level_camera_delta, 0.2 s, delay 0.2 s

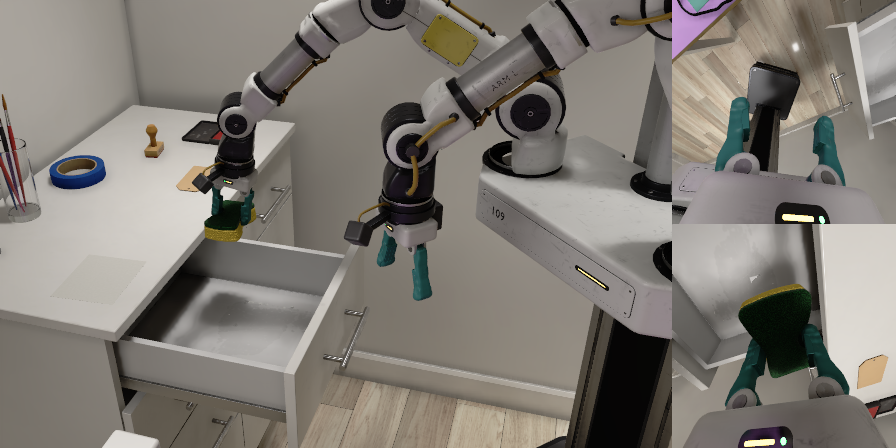R -195 676 1172, -14 99 4, -95 -15 29, 38. L 83 554 799, 0 100 0, -47 0 88, 72. Camera 1574, 0 51 86, 100 1 0

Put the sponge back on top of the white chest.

R496496503500500501498 L500500500500500500500
